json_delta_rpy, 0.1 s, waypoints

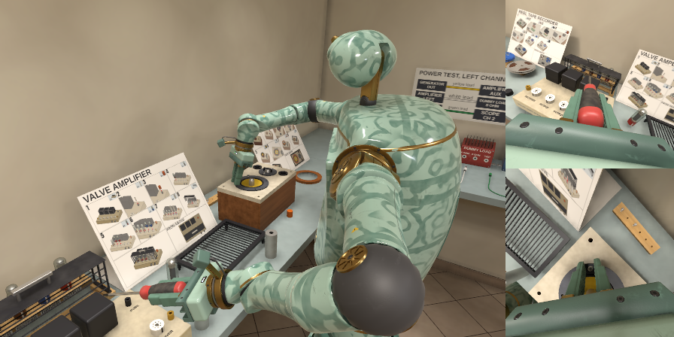R 479 -276 160, 18 17 -97, 66 -76 -1, 17. L 418 394 230, 95 -1 -30, -1 -100 1, 29. Base. Camera 99 880 735, 24 -89 -40, -96 -26 0

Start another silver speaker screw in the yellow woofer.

{"right": {"position": {"x": 2.6, "y": -1.8, "z": 23.6}, "rotation": {"roll": 0.1, "pitch": 0.0, "yaw": -0.1}}, "left": {"position": {"x": 0.1, "y": -0.8, "z": 0.2}, "rotation": {"roll": 0.3, "pitch": 0.0, "yaw": 0.0}, "grip": 0.00}, "base": {"forward": -0.2, "left": 0.8, "turn_left": 0.0}}
